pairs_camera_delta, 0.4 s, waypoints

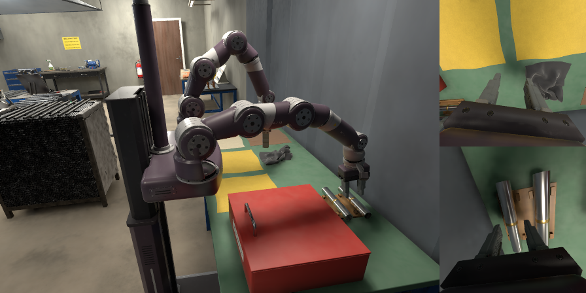R 516 177 958, 20 89 41, -98 22 1, 47. L 223 -19 1203, 7 91 40, 18 -41 90, 50. Base. Camera 631, -4 -92 -40

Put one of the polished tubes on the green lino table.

R: position x=+11 y=+42 z=+21 rotation rx=-0.2 ry=+0.1 rz=-0.1 | L: position x=+0 y=+0 z=+0 rotation rx=-0.1 ry=+0.0 rz=-0.1 | base forward=+0 left=+0 turn_left=+0.0
